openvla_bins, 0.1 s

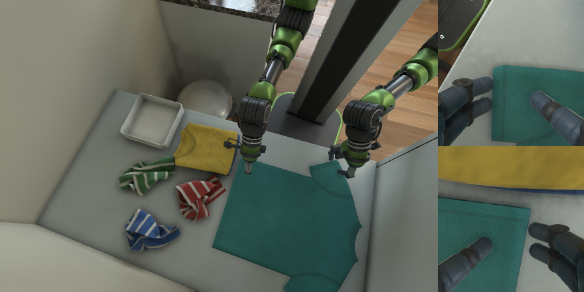R 104 51 828, 5 37 93, 11 -92 37, 35, tips 0 -27 145, 12 25 147, -12 25 147. L 416 63 808, 5 37 93, 20 91 -37, 35, tips 0 27 145, 12 -25 147, -12 -25 147. Base. Camera 831, -5 -37 -93

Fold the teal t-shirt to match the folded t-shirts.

128 128 128 128 128 128 72 128 128 128 128 128 128 128 128 128 128 128 128 128 128 128 72 128 128 128 128 128 128 128 128 128 128 128 128
